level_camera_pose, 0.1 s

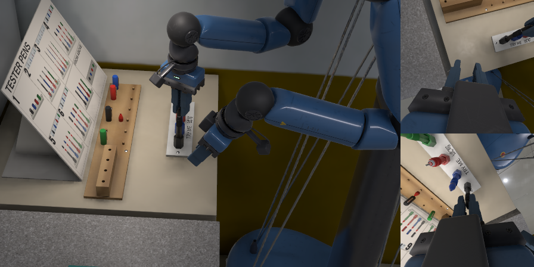R -2 957 1187, 0 100 0, 87 0 -48, 11. L 41 939 1007, -44 87 23, 46 0 89, 30. Base. Camera 1943, 3 66 75, 100 -5 0
R499739547500600500587500452011 L510735502456587523546500589030 B500500500

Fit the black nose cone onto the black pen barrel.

R500740546500600500572500431009
